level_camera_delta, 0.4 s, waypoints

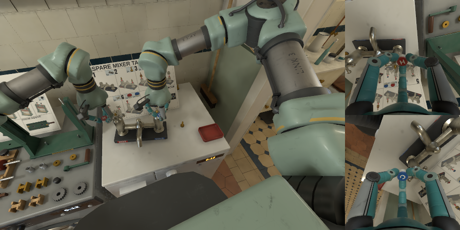R -50 440 384, 0 100 0, -35 0 94, 18, tips 0 -17 146, 15 9 146, -15 9 146. L -267 435 363, 0 100 1, -83 0 -56, 18, tips 0 16 146, 15 -9 146, -15 -8 146. Base. Head -22 49. Camera 1483, 0 75 66, 100 0 0

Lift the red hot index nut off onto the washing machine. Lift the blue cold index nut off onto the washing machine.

R519590449500527500485t500517491i480488488m520489488 L479591447499572500485t500483491i479512488m520513487 E500500
